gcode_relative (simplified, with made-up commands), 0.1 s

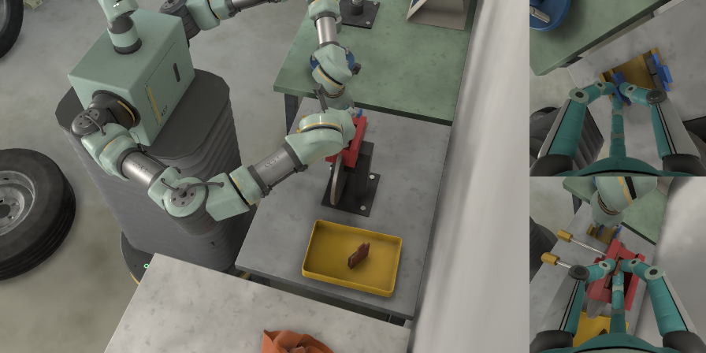R 567 2 265, -3 73 -68, 100 4 0, 7, tips 0 -12 148, 10 6 147, -9 6 148. L 498 204 86, -5 38 -92, 99 11 -1, 9, tips 0 12 147, 11 -7 147, -11 -7 147. Base. Camera 765 -789 1217, -27 51 -82, 93 37 -7

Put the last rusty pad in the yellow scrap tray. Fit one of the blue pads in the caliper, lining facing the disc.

T1 G91 G1 X0.0 Y0.0 Z0.0 A0.0 B0.0 C0.0 S3.2
T1 M100 (index) -1.5 -0.6 -0.3
T1 M100 (middle) -2.1 0.8 -0.3
T2 G91 G1 X0.2 Y0.1 Z-0.3 A0.0 B0.0 C0.0 S2.0
T2 M100 (thumb) 0.0 -6.7 -3.3
T2 M100 (index) -4.4 3.6 -4.6
T2 M100 (middle) 7.9 4.4 -5.1
